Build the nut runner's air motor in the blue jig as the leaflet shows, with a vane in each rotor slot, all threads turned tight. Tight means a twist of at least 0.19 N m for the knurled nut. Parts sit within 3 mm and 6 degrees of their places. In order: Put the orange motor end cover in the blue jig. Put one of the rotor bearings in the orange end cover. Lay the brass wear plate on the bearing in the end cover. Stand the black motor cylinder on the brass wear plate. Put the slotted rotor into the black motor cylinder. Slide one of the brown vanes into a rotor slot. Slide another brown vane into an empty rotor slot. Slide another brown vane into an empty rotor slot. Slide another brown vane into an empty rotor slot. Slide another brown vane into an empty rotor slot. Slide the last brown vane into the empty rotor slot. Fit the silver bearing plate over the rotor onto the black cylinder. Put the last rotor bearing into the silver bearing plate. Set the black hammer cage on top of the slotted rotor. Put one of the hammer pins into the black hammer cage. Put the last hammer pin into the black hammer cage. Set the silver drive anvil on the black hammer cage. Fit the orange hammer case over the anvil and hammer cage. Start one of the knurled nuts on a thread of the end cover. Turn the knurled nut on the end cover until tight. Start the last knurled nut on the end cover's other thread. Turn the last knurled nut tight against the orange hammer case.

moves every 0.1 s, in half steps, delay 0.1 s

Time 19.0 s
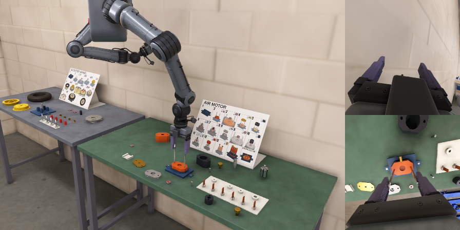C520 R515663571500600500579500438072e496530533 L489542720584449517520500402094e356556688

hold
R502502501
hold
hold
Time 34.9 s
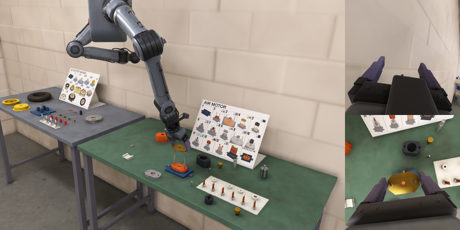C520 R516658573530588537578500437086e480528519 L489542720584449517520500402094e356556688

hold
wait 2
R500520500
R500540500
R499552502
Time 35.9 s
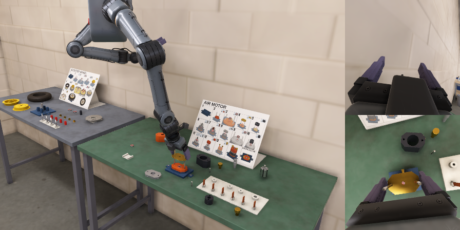C520 R516672573530588537578500437086e482539527 L489542720584449517520500402094e356556688

R500548500
R500534500
R500520500
R500510500
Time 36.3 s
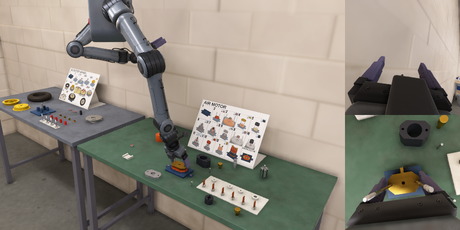C520 R516683573530588537578500437086e482548533 L489542720584449517520500402094e356556688

hold
hold
R500500500498500499510
hold
hold
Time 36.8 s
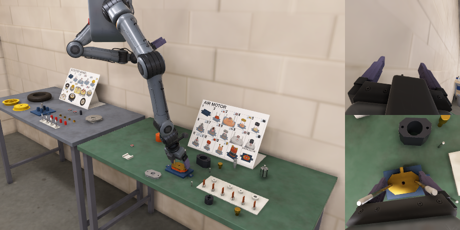C520 R516684573530588536578500437086e482549534 L489542720584449517520500402094e356556688

R501500498
hold
hold
hold
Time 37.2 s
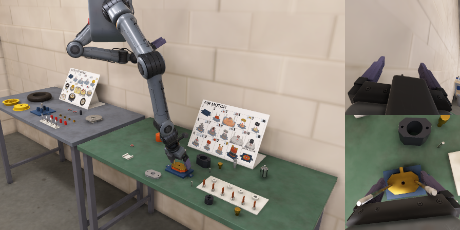C520 R516684573530588536578500437094e482549534 L489542720584449517520500402094e356556688

hold
R499476502
R499450502
R501428496
R500414500
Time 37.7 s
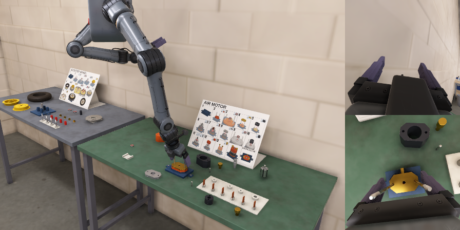C520 R516678573530588536578499437094e482544530 L489542720584449517520500402094e356556688

R500408500e492426452
R502414501502500501500
R505434504502504501500
R507458504499512502478
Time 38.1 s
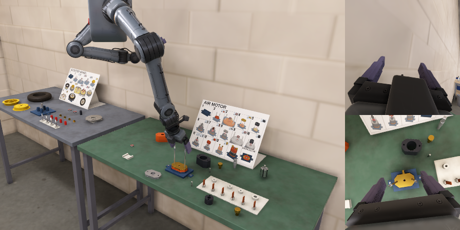C520 R517659573530588536578499437094e480529520 L489542720584449517520500402094e356556688

R519480507494530507500
R532494511493548510500
R545504519492566514500
R553512519490582520500
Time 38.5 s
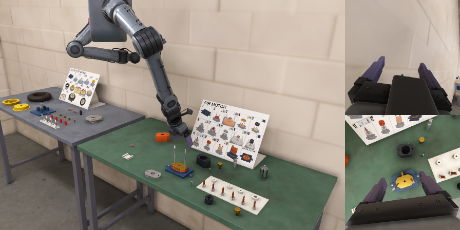C520 R520653575533591526562500421081e480526519 L489542720584449517520500402094e356556688

R556516522492588523500
R556522524496590524500
R553528525499592525500e557550580
R552534529504592524500e552552589
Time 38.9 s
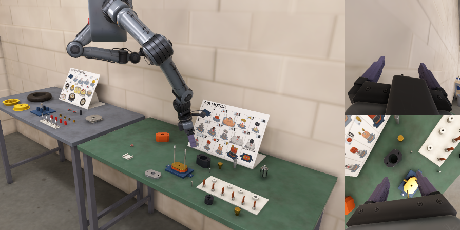C520 R531656579528596504510501401072e490535530 L489542720584449517520500402094e356556688

R552544531508592523500e540556594
R548556530513588520500e530558600
R538564527512572516500
R530568521509552511500
